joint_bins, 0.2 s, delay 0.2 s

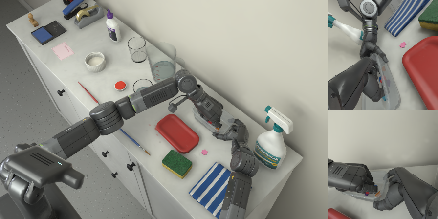R joints 70 21 -50 62 -98 40 -142, 710 -24 882, 0 85 -52, 100 0 0, 49, tips 15 2 124, 16 87 125, 6 45 63, -10 43 56, -22 42 50. L joints 88 4 -52 35 81 -74 -67, 697 29 873, 21 2 -98, -10 100 0, 7, tips 17 -31 107, 18 -61 108, 6 -44 65, -10 -42 58, -22 -41 53. Torso joints 194. Camera 140 -426 1966, 35 47 -81, 74 -67 -7

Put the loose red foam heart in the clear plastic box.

128 128 128 128 128 128 128 89 128 128 128 128 128 128 128 128 128 128 128 128 128 128 128 128 128 128 128 128 128 128 26 128 130 128 128 126 128 128 128 128 128 128 128 128 128 128 128
